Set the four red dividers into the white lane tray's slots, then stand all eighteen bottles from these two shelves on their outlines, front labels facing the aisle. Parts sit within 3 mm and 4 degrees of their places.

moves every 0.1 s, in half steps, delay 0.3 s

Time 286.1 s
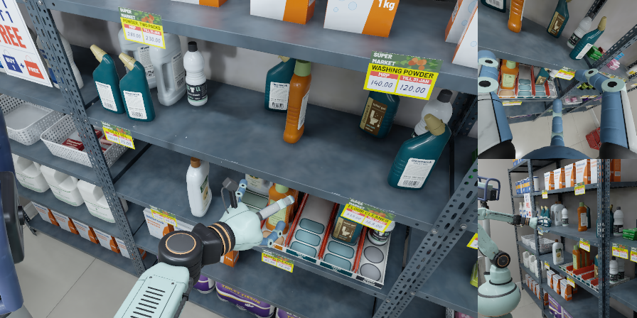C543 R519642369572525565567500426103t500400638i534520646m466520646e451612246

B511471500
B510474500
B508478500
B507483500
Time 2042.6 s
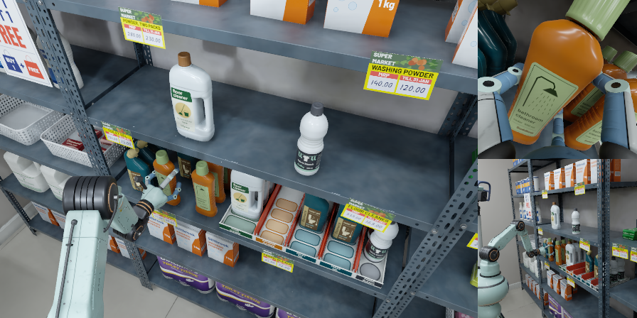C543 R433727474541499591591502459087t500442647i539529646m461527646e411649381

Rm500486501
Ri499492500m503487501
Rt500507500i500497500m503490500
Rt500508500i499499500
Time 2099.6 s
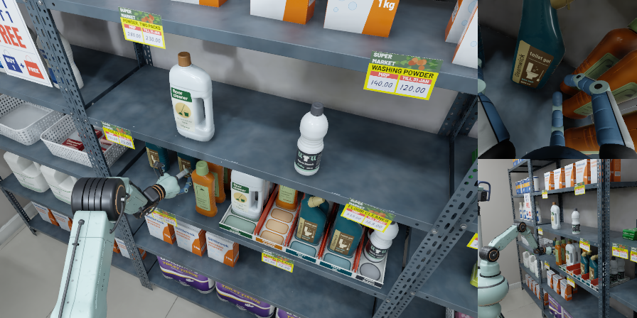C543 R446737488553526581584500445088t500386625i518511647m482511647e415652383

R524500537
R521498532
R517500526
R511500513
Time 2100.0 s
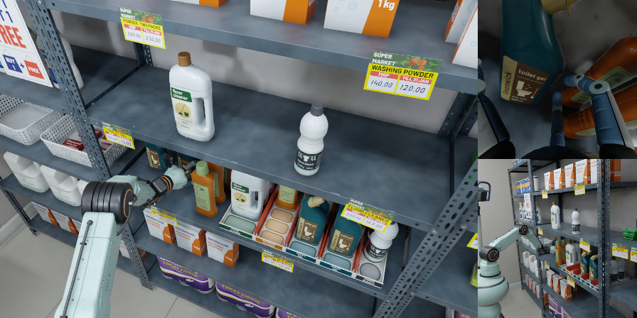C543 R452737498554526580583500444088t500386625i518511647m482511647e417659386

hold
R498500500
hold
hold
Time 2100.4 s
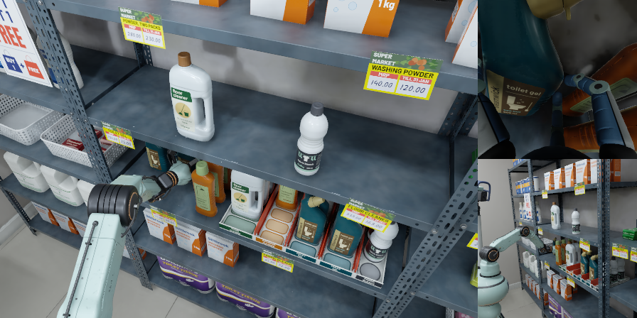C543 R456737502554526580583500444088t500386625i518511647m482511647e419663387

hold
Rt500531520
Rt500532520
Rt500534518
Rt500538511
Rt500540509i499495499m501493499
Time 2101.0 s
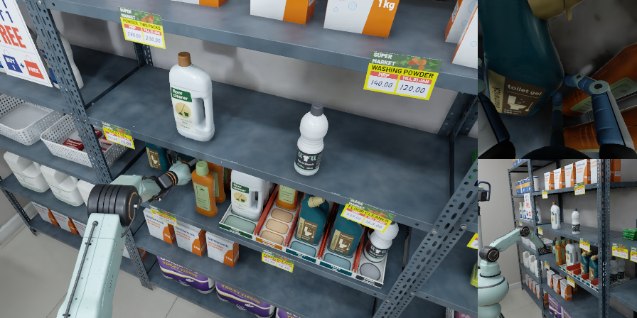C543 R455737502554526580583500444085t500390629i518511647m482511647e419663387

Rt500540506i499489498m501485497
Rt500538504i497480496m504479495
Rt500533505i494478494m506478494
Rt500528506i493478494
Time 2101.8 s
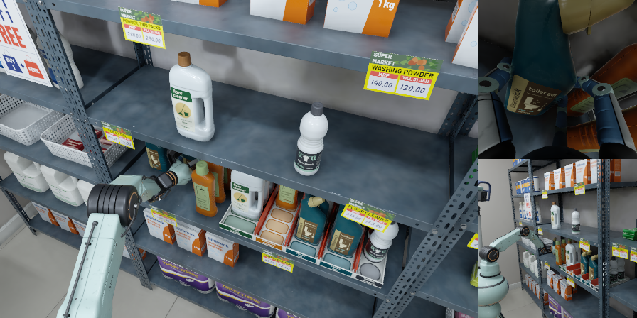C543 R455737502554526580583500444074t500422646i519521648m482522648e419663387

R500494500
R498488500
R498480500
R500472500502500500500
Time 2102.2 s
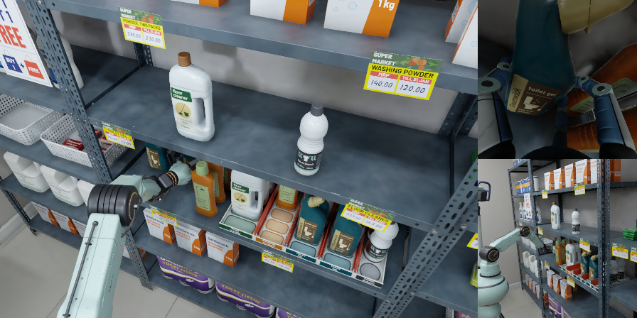C543 R456737502554526580583500444074t500422646i519521648m482522648e419663387

R500470500
R500478500
hold
R500496498
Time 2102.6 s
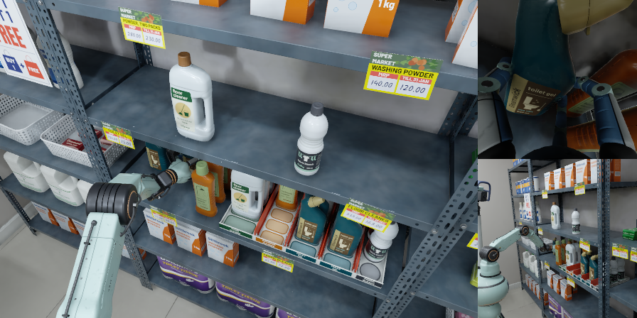C543 R455734502554526580583500444074t500421646i519520648m481522648e419661387

hold
R498496496
R490496477
R481494454
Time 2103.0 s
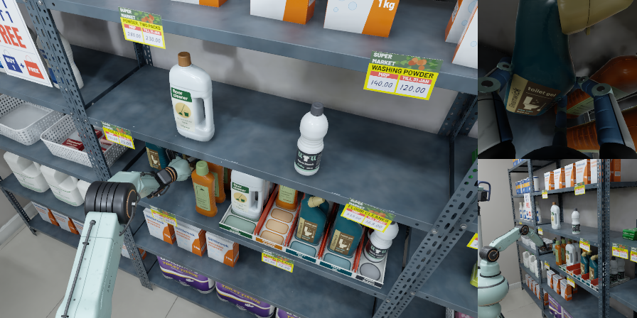C543 R455731502554526580583500444074t500421646i519520648m481522648e419659386

R472494428
R466494410
R466494402
R471496400502500502500
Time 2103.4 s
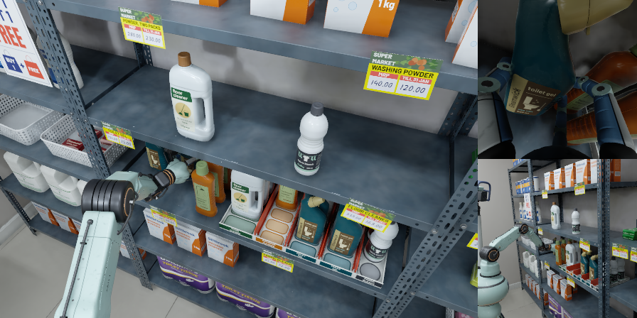C543 R453731497554526580583500444074t500421646i519520648m481522648e418655384

R479496397
R489494396500500500500
R507494400
R524494410500500500500
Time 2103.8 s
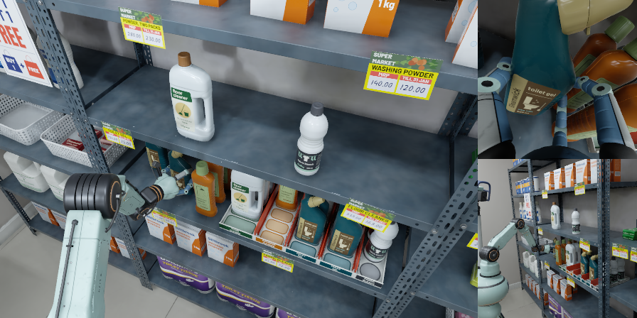C543 R446730476553525581583501445074t500421646i519520648m481522648e415643378

R545496418
R564496427
R580494432
R587494439
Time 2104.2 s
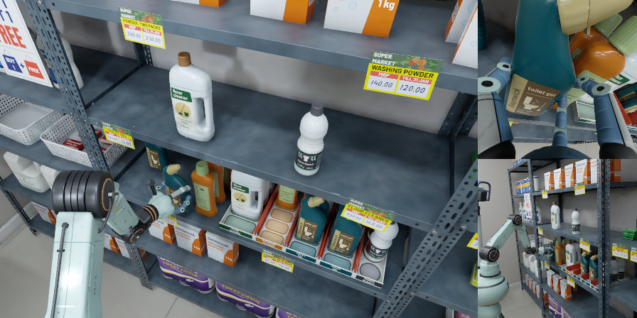C543 R446729455552525581584500446074t500421646i518520648m481522648e416634371

R588496447500500500500
R581496455
R577496460
R573498462
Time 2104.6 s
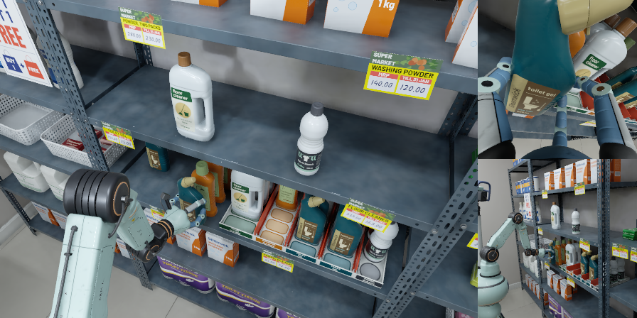C543 R463729440552526581584500446074t500421646i518520648m481522648e427629366

R572498464
R572496464502500500500
R575496462
R577498462
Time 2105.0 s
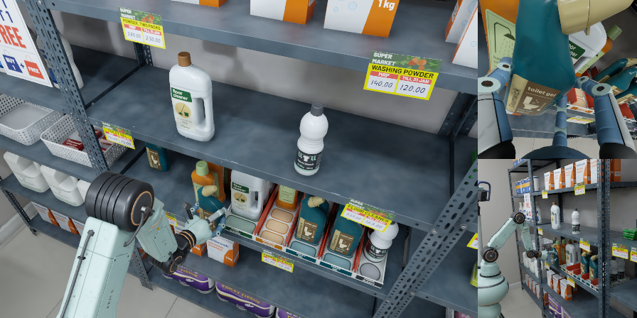C543 R480728431552526581584500446074t500421646i518520648m481522648e439628361

R579498462
R579498462
R577498462
R577498462
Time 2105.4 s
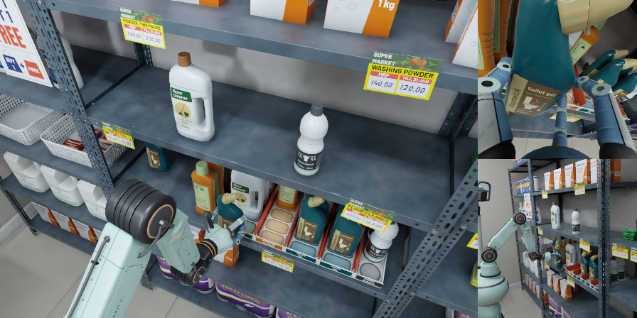C543 R496728423552525582584500446074t500421646i518520648m481522648e451629355

R579496462
R583496461
R585498459
R585498459
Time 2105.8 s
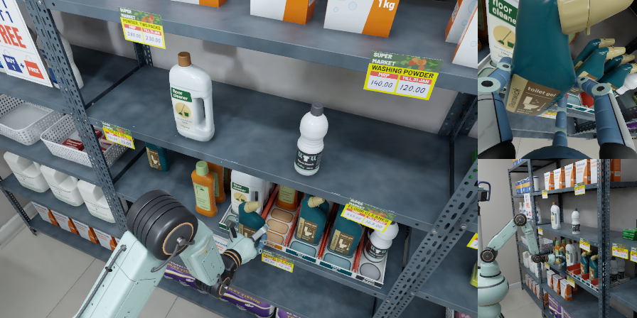C543 R514728414552525582584500446074t500421646i518520648m481522648e461630348

R585498459502498500500
R587498457
R587496457
R589496459
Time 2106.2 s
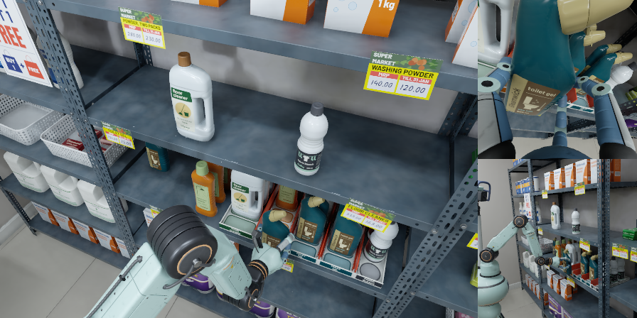C543 R532728406552525582584500446074t500421646i518520648m481522648e471632340

R589496461
R589496463
R583494473
R578492484
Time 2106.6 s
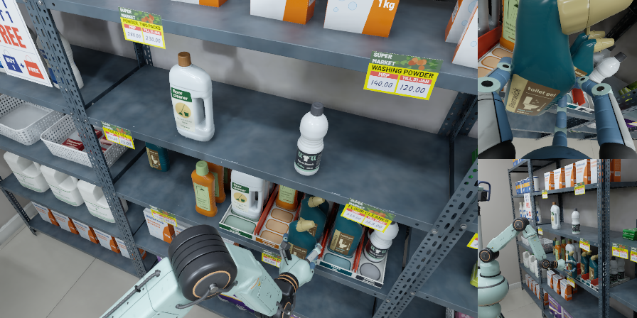C543 R552728396551525582585500447074t500421646i518520648m481522648e480637332

R566490499
R557488514500502500500
R547486529502504500500
R536490538
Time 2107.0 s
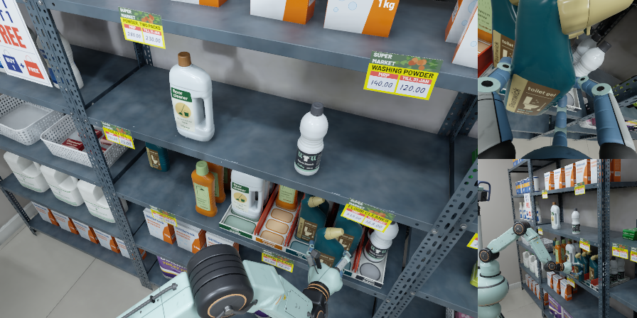C543 R571728390551525582585500447074t500421646i518520648m481522648e488643327

R524502537
R515512530500502500500
R508510517
hold
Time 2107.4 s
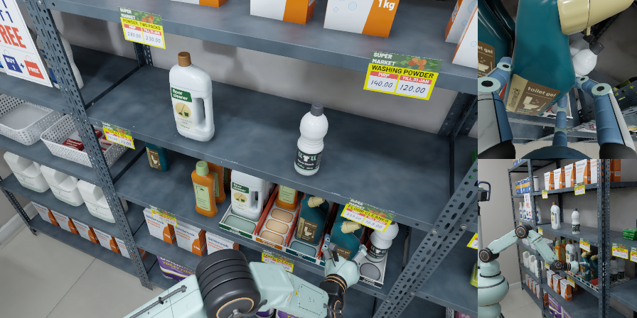C543 R581726394552525581584499446074t500421646i518520648m481522648e491649329

hold
R496496500
hold
hold
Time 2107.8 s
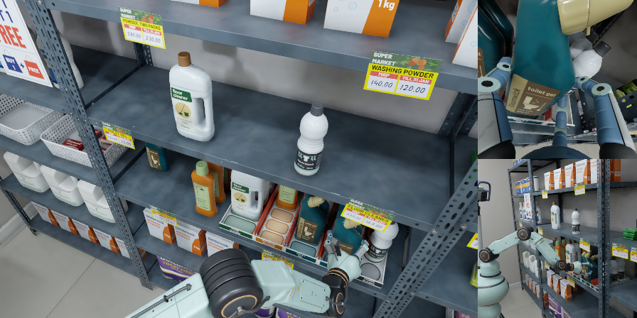C543 R585728400553525581584499445074t500421646i518520648m481522648e492652331

hold
R500508500
R502518502500498502500
R502522502
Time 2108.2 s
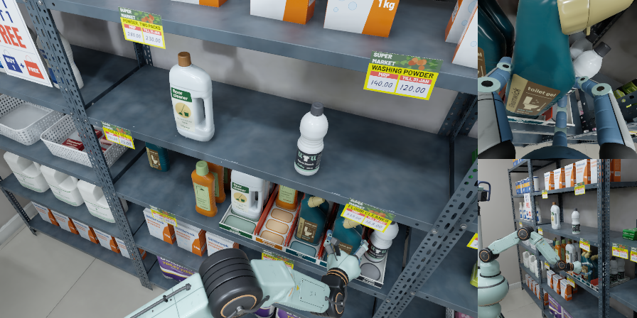C543 R585728400553525581584499445074t500421646i518520648m481522648e492652331

R502520500502498500500
R500518500502498500500
R500516500
R500506502
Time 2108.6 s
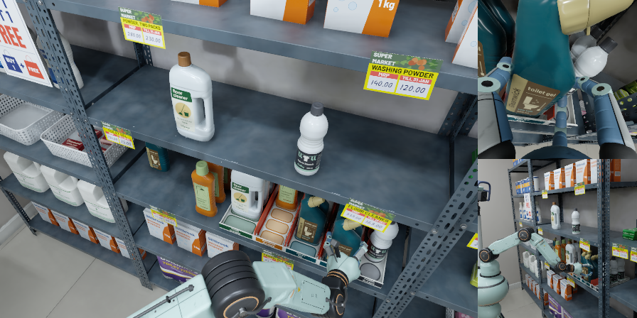C543 R585731400552526581584499446074t500421646i518520648m481522648e493655331

hold
hold
hold
hold
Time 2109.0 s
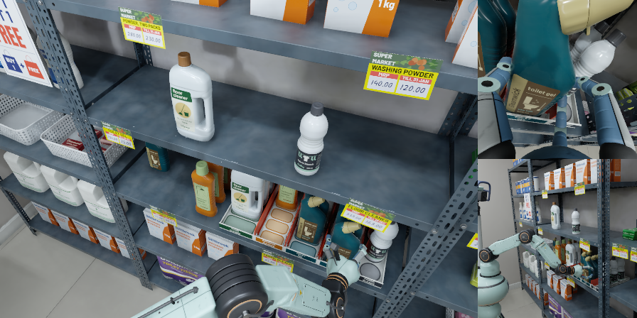C543 R585735400552525582585500447074t500421646i518520648m481522648e494658332

hold
hold
R500500500500498500500
R502500500
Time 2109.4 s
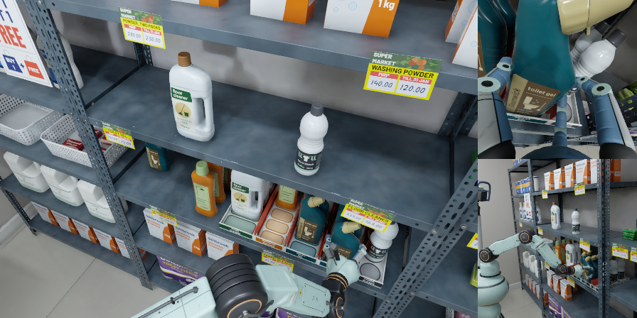C543 R585735401552525582585500447074t500421646i518520648m481522648e494658332

R502502498500498502500
R500502498
hold
hold
Rt500496501i505499500m495499500
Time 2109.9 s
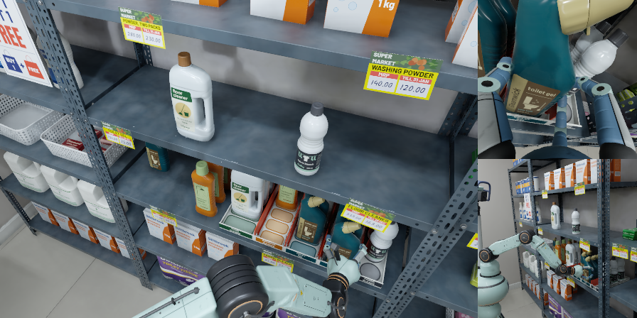C543 R586735401551526582585499448074t500421646i518520648m481522648e495659331

Rt500491497i514506500m485506500
Rt500489496i514505500m485505500
Rt500484491i515505500m484505500
R500504500t500488494i514506499m485506499
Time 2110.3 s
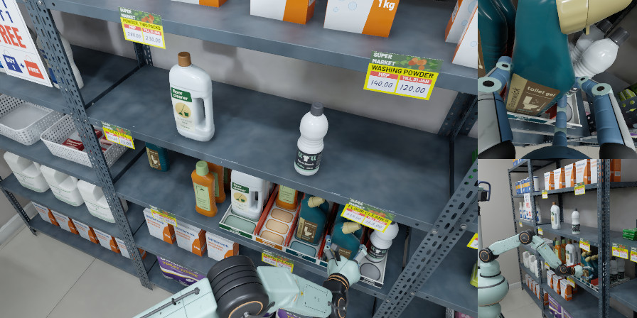C543 R586736401550526582585499448078t500417646i519521648m480522648e495659331

Ri509501499m491501499
Ri505499499m495499499
Rt500501501i501497499m499497499
Rt500502501i500498499m500497499
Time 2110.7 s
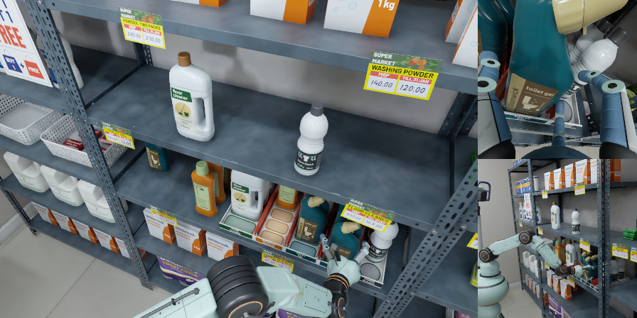C543 R586736401550526582585500448113t500401638i537527648m461528648e495659331

Rt500503502
Rt500503502i501499500m499499500
hold
R498500496
R490500477
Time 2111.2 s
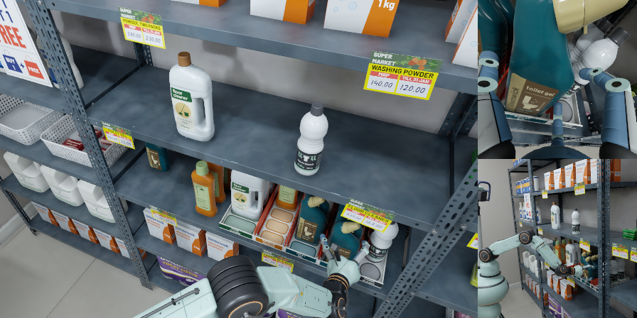C543 R586736401550526582585500448112t500403639i540524647m459525646e495659331

R480500458
R465500454
R450500464
R429502490498500500500
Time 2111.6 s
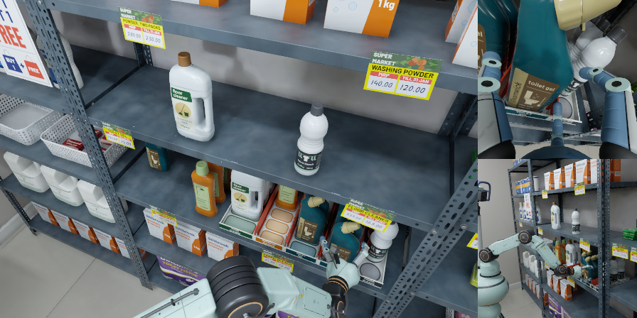C543 R584736397550526582585500448112t500404640i541524647m458525647e495658330

R410502514498502500500
R400500533
R399500541
R400502545500500500500
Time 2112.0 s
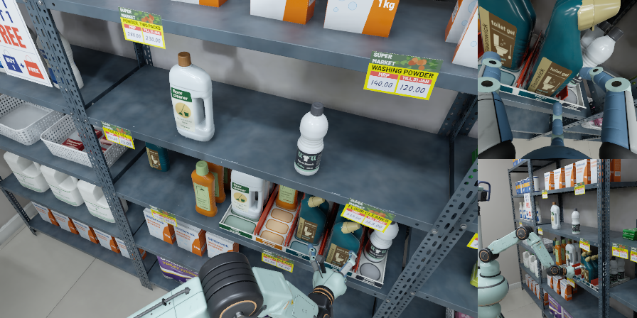C543 R571736392551526582585499448112t500405640i541524647m458525647e492650328

R402502550
R402502550500500500500
R400502549
R402502552
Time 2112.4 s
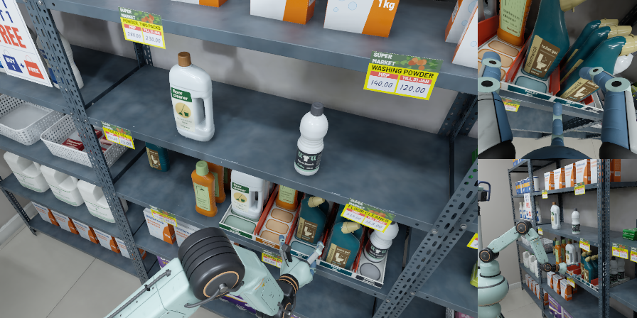C543 R548737401552526582585499447112t500405640i541524647m458525647e483642336

R404502550500502500500
R402502550
R400502551
R402500550
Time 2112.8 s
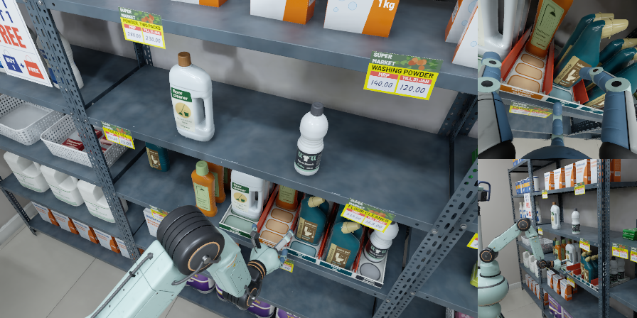C543 R527737413552526581584500446112t500405640i541524647m458525647e473639347

R402502550
R402502550500502500500
R402502550
R402500550
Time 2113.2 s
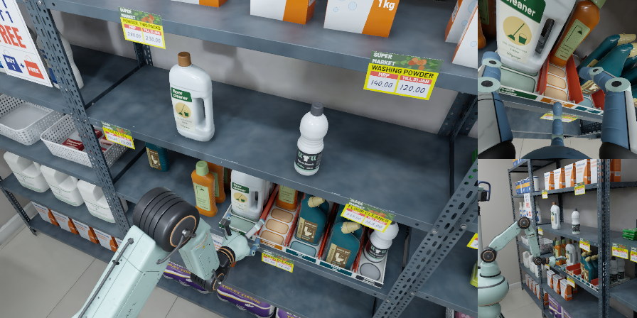C543 R505737424553526581584500446112t500405640i541524647m458525647e460637357

R402502550
R402502550500502500500
R402502550
R400502551
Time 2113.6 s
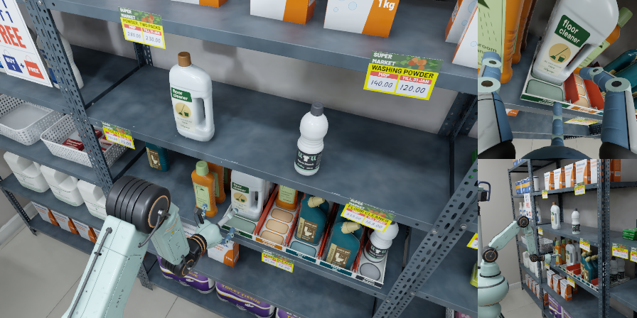C543 R486737434553526580583500445112t500405640i541524647m458525647e444637367

R402502552
R406500552
R412500555500502500500
R415502561
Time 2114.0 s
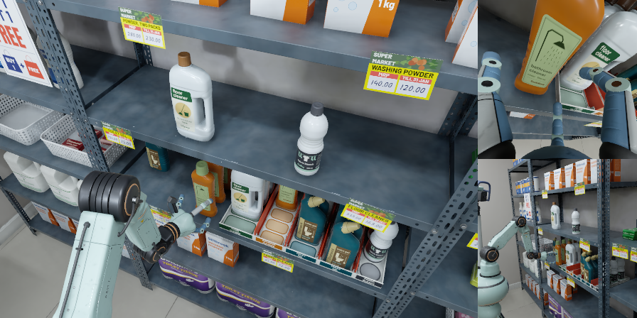C543 R461738446554526580583500444112t500405640i541524647m458525647e428638373

R414500565
R416500569
R420500574
R419502576
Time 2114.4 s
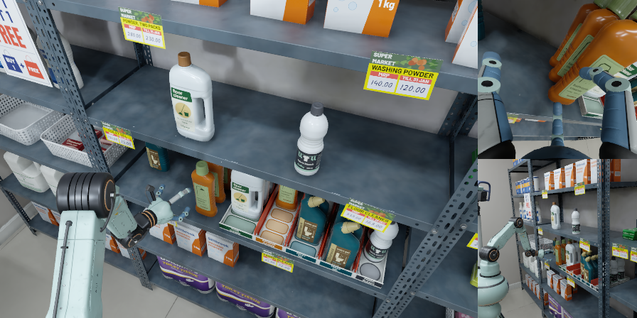C543 R442738460555526579582500443112t500405640i541524647m458525647e413641377

R421502578
R429500579
R439500576
R461500564
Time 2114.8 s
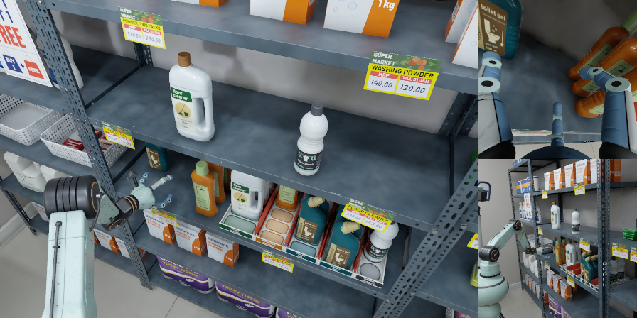C543 R424738476555526579582500443112t500405640i541524647m458525647e402648380

R479500548
R493498525
hold
hold
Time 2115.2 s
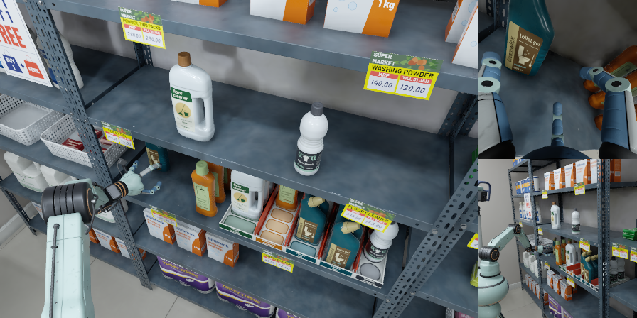C543 R412738491556526579582500443112t500405640i541524647m458525647e395659384

hold
Rt500501500i492495500m508495500
Rt500487490i487493501m512493501
Rt500481485i488493501m512493501
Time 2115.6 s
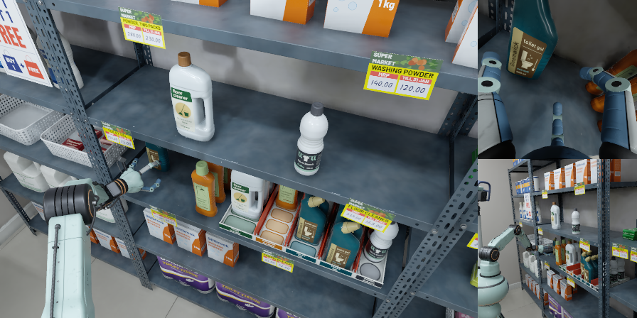C543 R412738493555526579582500443112t500405640i541524647m458525647e394661385

Rt500484487i488493500m512493500
Rt500492493i487492499m513492500
Rt500497497i490494499m512493499
Rt500498498
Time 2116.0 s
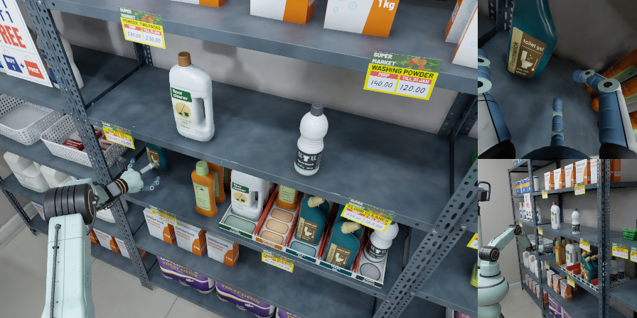C543 R412738493555526579582500443104t500390630i530517648m469518648e394661385

hold
hold
R502500518
R504498537
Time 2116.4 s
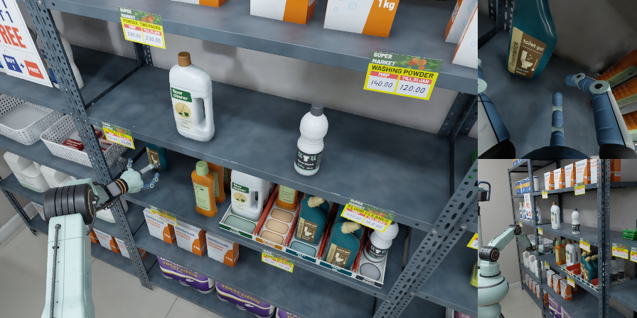C543 R412738493555526579582500443090t500386625i519511647m480511647e394661385

R507498549
R510494555502498500500
R514496554
R519498548
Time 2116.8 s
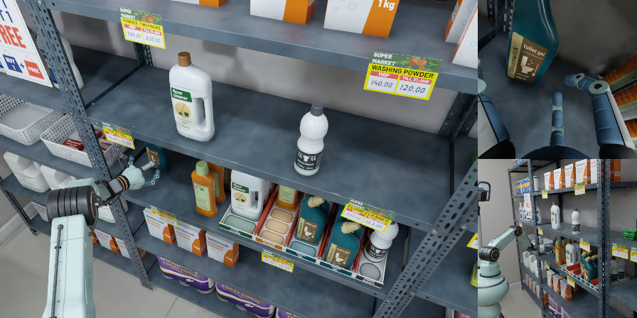C543 R413737499555526579582500443089t500385624i518511647m482511647e395664386

R521500543
R522498537
R523500533
R519500526
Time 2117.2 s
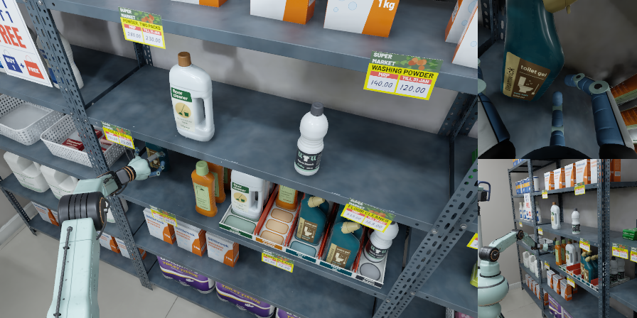C543 R416737510555525580582500443089t500385624i518511647m482511647e397673389

R509500513
R502500504
hold
hold
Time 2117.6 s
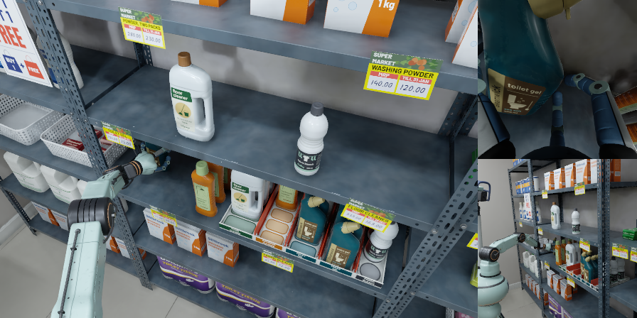C543 R421736516555525580582500443089t500385624i518511647m482511647e399680391

Rt500521517
Rt500532521
Rt500530518
Rt500531513
Rt500534509i499497499m500495499
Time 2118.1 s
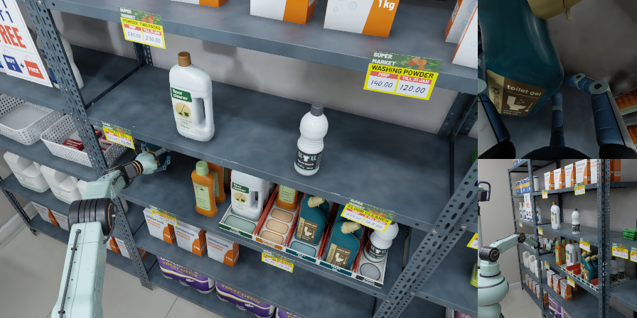C543 R421737517555525580582500443086t500388628i518511647m482511647e400681391

Rt500537508i499493498m500489498
Rt500538506i498485496m501481496
Rt500538504i496479494m505479494
Rt500535505i493478493m508477493
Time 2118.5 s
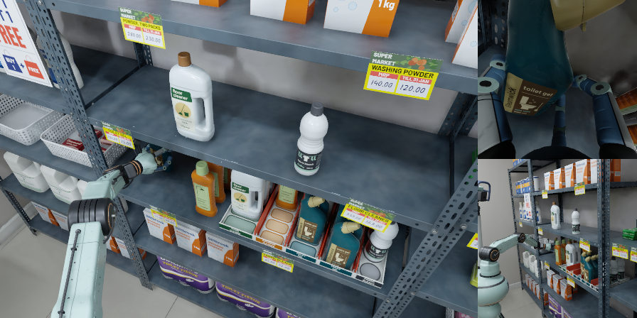C543 R420736517555525580583500444075t500415644i519517648m482519648e399681391

Rt500532505
hold
hold
R500498500
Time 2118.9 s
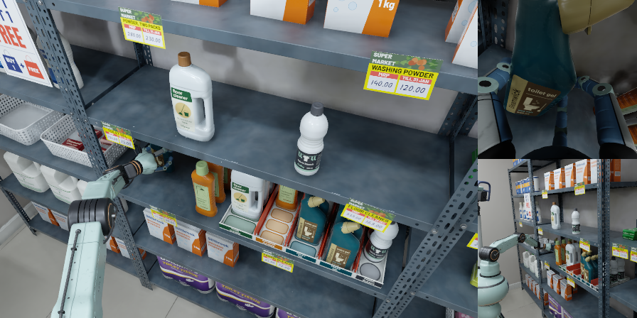C543 R421736517555525580583500443073t500422645i519520648m482522648e399681391

R500494500
R500488500
R500480500
R500470500
R498470500500500502500
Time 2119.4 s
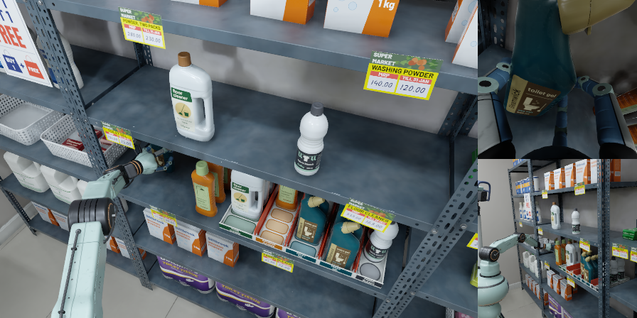C543 R421736517555525580582500443074t500422645i519520648m482522648e400681391

R498478500
hold
hold
hold
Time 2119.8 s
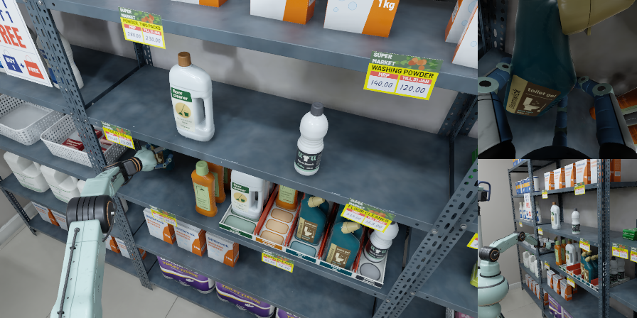C543 R421732517555525580583500444074t500422645i519520648m482522648e400677390

R509496477
R519496452
R528494429
R536494411502500502500
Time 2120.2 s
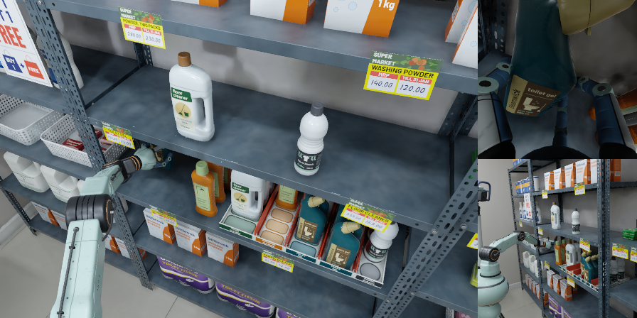C543 R421731517555526580583500444074t500422645i519520648m482522648e400676390

R539494402
R541494398500500500500
R541496398500500500500
R543494398
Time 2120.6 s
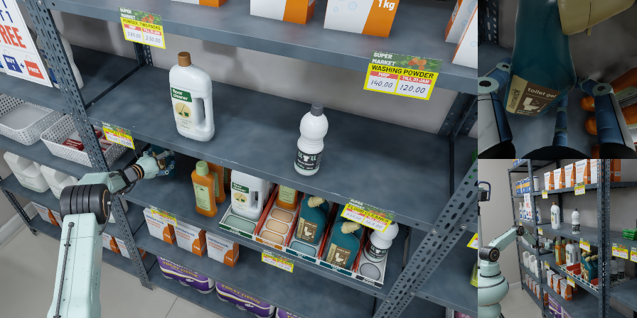C543 R426730502554525580583500444074t500422645i519520648m482522648e403660386

R543494398500500500500
R543494400
R547496401
R549494405
